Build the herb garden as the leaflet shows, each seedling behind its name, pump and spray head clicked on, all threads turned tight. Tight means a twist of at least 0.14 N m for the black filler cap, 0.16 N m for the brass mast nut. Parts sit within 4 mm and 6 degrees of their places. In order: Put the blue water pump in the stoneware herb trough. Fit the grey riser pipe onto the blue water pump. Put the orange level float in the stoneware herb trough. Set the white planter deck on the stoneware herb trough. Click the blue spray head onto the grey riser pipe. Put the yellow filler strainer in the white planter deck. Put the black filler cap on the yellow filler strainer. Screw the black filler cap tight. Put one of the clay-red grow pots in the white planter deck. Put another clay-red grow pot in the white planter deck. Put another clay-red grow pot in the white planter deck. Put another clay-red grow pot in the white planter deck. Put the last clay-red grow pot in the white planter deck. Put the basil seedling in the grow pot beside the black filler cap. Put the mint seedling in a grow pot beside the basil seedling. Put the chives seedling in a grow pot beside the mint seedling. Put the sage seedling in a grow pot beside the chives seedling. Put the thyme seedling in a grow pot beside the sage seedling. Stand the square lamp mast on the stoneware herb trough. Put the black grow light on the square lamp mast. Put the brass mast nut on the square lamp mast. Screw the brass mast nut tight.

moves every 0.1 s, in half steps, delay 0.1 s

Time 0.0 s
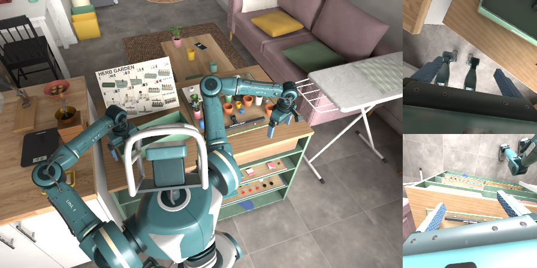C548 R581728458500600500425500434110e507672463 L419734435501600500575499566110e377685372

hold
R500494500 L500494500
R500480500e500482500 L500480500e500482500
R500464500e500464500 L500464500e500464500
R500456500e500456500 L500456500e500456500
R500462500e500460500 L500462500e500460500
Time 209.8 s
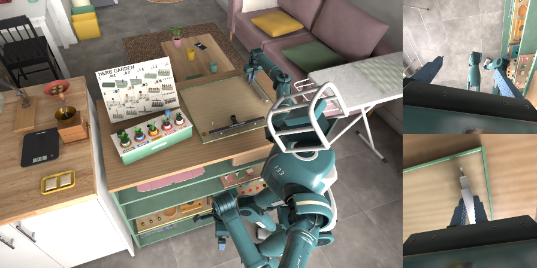C548 R577785625496599512594500533017e605732546 L514753353500600500503500600110e549716290

R460422476507492502500
R435420463512486504500e525500494 Le500500500
R412424454515480506500e520506495
R401432451518476509500e509504497
R394438449520474510500
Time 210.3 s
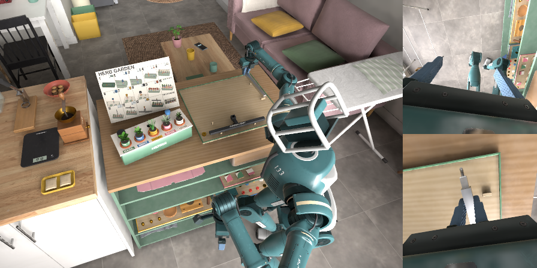C548 R564767617491597520591500542017e611731545 L514753353500600500503500600110e549716290

R390442451522472514500
R388444451520470516500
R386446450520468516500
R383446449521466518500
R381448450522464522500
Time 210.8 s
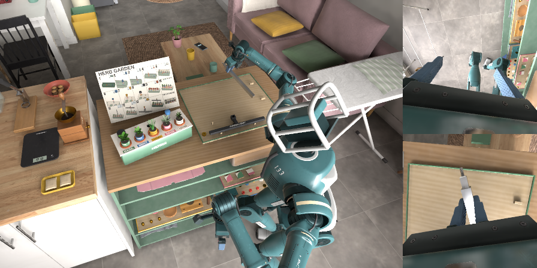C548 R531750602469588535574499567017e607731546 L514753353500600500503500600110e549716290

R381450450521462525500e471504508
R383450447520462527500e467502509
R381448443519462530500e467498507
R383448441517462530500e466496505
R384450438515460533500
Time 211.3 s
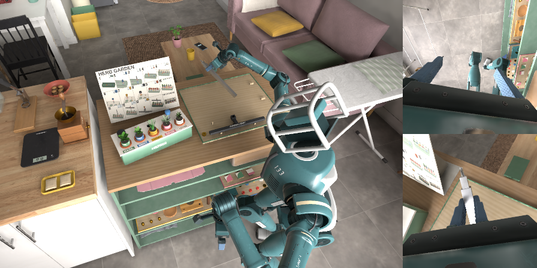C548 R500736586437570534547500588017e598730547 L514753353500600500503500600110e549716290

R385450436512460534500
R388448432510460535500
R389448428508460535500
R392450425505462534500
R396450419502462535500
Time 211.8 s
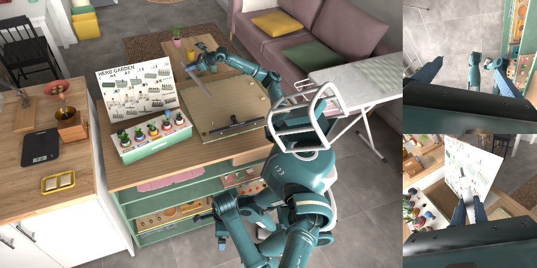C548 R469722567410542510511500599017e585729548 L514753353500600500503500600110e549716290

R401450413499462534500
R406452410497464535500e430496488
R411456406496466533500e423494484
R416458402495468529500e421504478
R420462396493468528500
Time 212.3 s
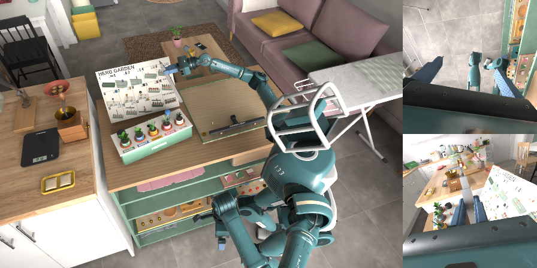C548 R444709542403513478478500597017e565728544 L514753353500600500503500600110e549716290

R425470390492470526500
R433478390491474524500
R445492394492478520500
R456508409493484515500
R473522439494490508500
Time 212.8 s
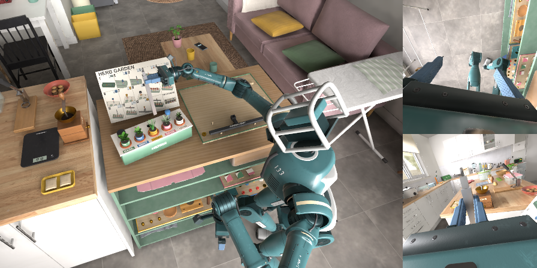C548 R426704513411491455454500589017e545736533 L513753353500600500503500600110e549716290

R487528468498494505500
R497518491
hold
hold
hold
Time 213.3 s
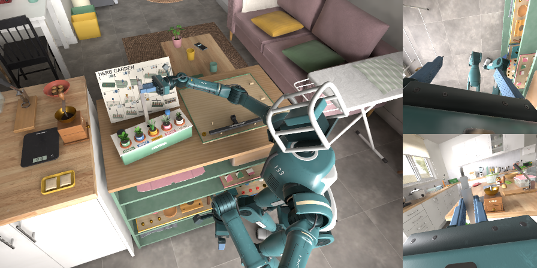C548 R424709507413487452451500587017e543739531 L514753353500600501503499600110e549716290

R502512499501500497500
R504526499
R504532499
R502528499
R500528500
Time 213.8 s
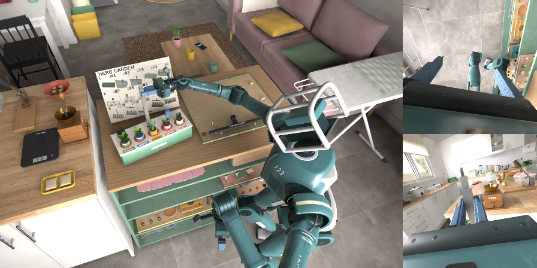C548 R424715507413488452451500587017e545742532 L514753353500600501503499600110e549716289

R500528500
R500528500
R500528500
R500528500
R500528500500502500500
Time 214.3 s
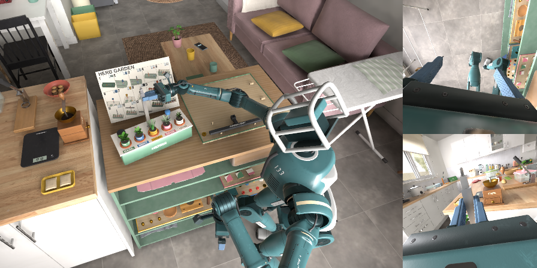C548 R424723507413489451451500587017e545747532 L514753353500600501503499600110e549716289

R500528500
R500528500
R500528500
R500528500
R500528500
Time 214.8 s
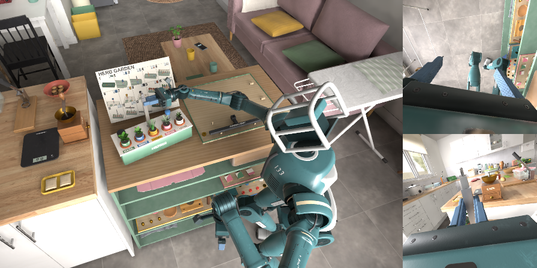C548 R424730507413489452452500588017e546751531 L514753353500600501503499600110e549716289

R500524500
R502514499
hold
R500500500
hold
R500500500500500500511
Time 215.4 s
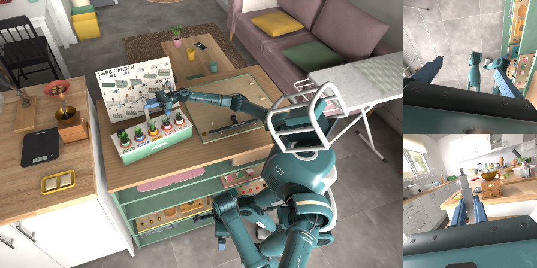C548 R424734507413489452452500588017e546753530 L514753353500600501503499600110e549716289

hold
hold
hold
R503500501
R517502507
R533502516
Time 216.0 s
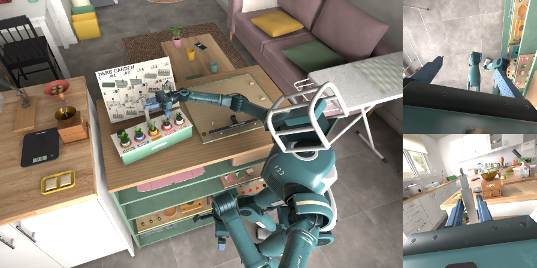C548 R425734507413488452452500588028e548754531 L514753353500600501503499600110e549716289

R539490521
R536470519
R523436511502498499500
R510412505
R509414501501502497500e503444514
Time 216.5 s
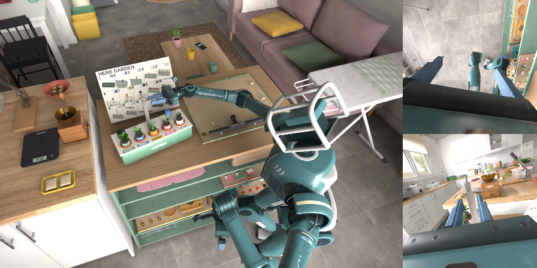C548 R433724511413489452451500587028e554747537 L514753353500600500503500600110e549716290

R516436503502506495512e517448518
R535466509505512490500e546444529
R551496514507518483500
R559514518507524478500
R556520517507524478500
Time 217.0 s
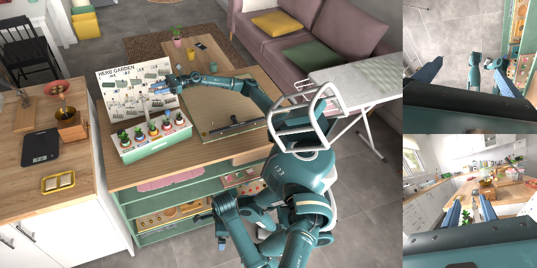C548 R440713513409497459459499591040e563735543 L514753353500600500503500600110e549716290

R552524516507522477500
R549526515504522475500
R548524517505524477500
R551526519504528475500
R560530522502534470500
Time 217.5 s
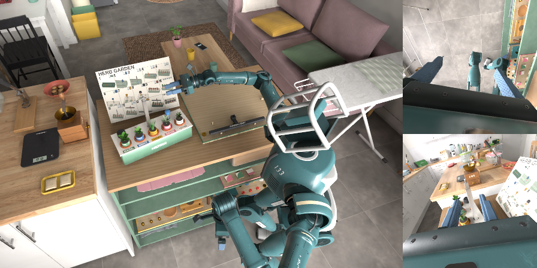C548 R454719517404518479479500598040e578728547 L514753353500600501503499600110e549716290

R574538524502540461500
R587542525498544456500
R594546527495548453500
R595546525490550451500
R594546523488550451500
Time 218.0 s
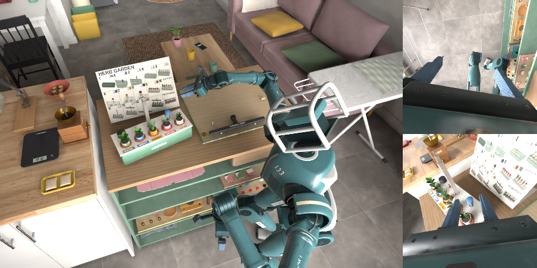C548 R477730525418554518521501598040e585728548 L514753353500600501503499600110e549716290

R598548520482548453500
R599548517476548455500
R601548516473548457500
R602548514469548458500
R604550513466550461500
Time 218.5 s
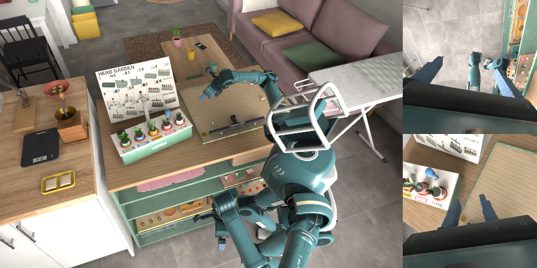C548 R504743531458585532563501578040e586728548 L514753353500600501503499600110e549716290

R606554513462548464500
R611560511460548469500e567526498 Le498500501
R615566509459546474500
R602572508464538481500
R583578508472528486500e592514479
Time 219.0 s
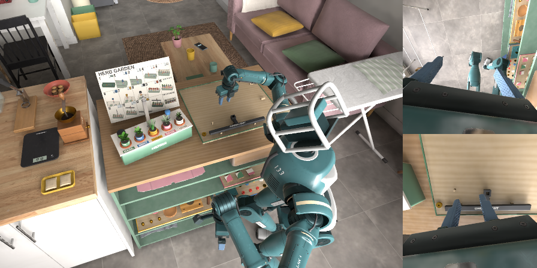C548 R533759535495599510590501543040e605735546 L514753353500600501503499600110e549716289

R550582504485516493500e574488481
R520584502495506498500
R504572501
R500548500500500500500
R499524498
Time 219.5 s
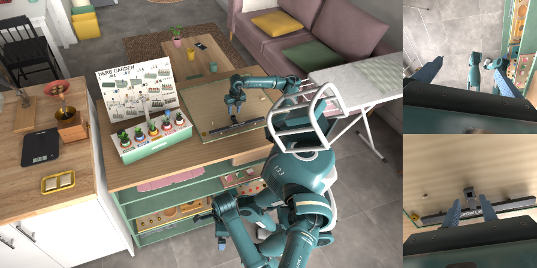C548 R542779536500600500594500534040e617733543 L514753353500600501503499600110e549716290

hold
R500502500
hold
hold
R499510503
R497520503501502502500
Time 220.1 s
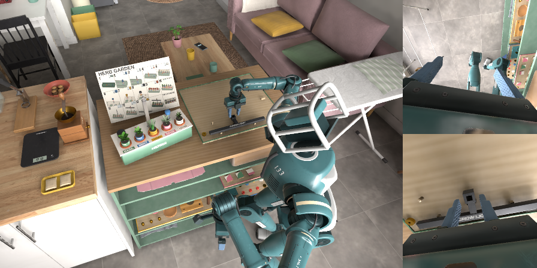C548 R542782536500600500594500534040e617733543 L514753353500600501503499600110e549716290

R497530503
R498532501
R500524500
hold
hold
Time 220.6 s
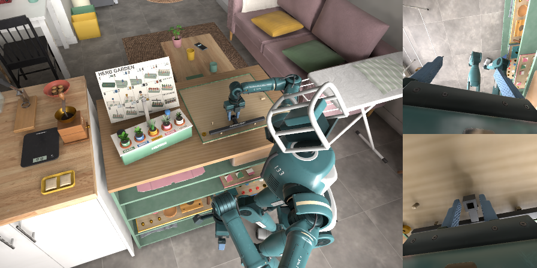C548 R541789536499600501594500533040e617732543 L514753353500600501503499600110e549716290

R500498500502500499460
hold
R500500500500500500500
hold
hold
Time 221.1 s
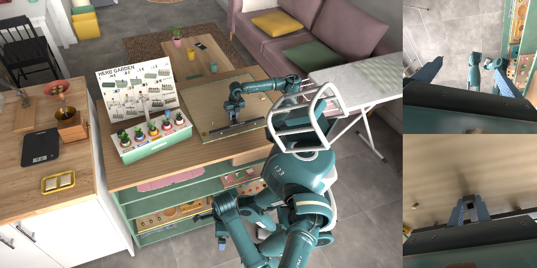C548 R541788536500600501594500533024e617732543 L514753353500600501503499600110e549716290

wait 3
R500498500 L500498500
R500492500e502496499 L500492500e502488499
R500482500e502484499 L500480500e502478499
R500470500e502472499 L500470500e500470500
R500460500e500466500 L500462500e500464500
R500452500e500464500 L500454500e498460501
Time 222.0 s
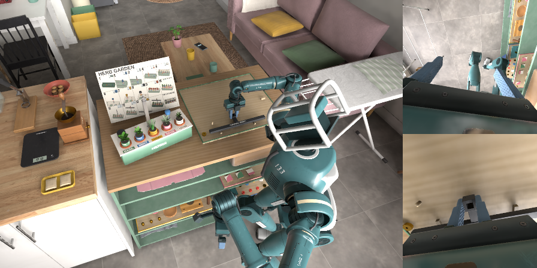C548 R541783536499600501594500533024e617727543 L514747353500600501503499600110e549710290

R500452500e500460500 L500452500e498458501
R500452500e500456500 L500454500e500456500
R500460500e500458500 L499460498e500460500
R500462500e500460500 L500462500e500460500
R500460500e500458500 L500460500e500458500
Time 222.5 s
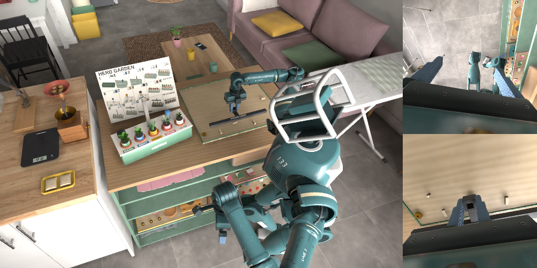C548 R541772536499600501594500533024e617718543 L514736353500600501503499600110e549701290

R500458500e500458500 L500458500e500458500
R500460500e500458500 L500460500e500460500
R500462500e500460500 L500462500e500462500
R500462500e500462500 L500464500e500462500
R500458500e500460500 L500460500e500460500
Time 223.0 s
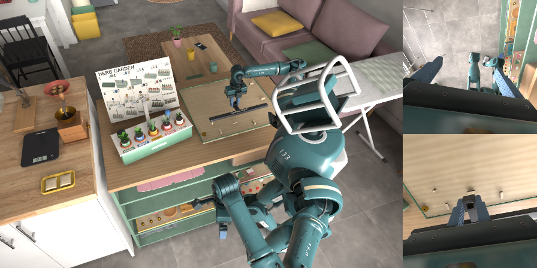C548 R541760537499600501594500533024e617705543 L513724353500600501503499600110e549688290

R500456500e500460500 L500458500e500458500
R500460500e500460500 L500460500e500460500
R500462500e500460500 L500462500e500460500
R500460500e500458500 L500462500e500460500
R499458498e500458500 L500458500e500460500
